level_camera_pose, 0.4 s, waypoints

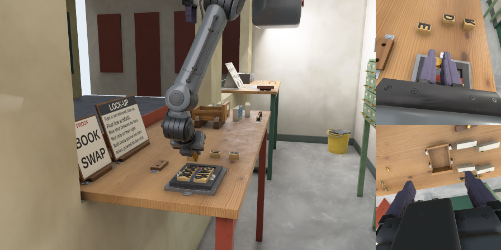R 19 -156 1873, 0 100 0, 29 0 96, 94. L 22 312 1082, 24 53 81, 96 0 -28, 14. Base. Camera 395, 0 21 98, 100 1 0
R505461718500600500529500596094 L505578520524553581596500472014 B500500500

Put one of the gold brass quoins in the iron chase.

L506583521524553581596500472000
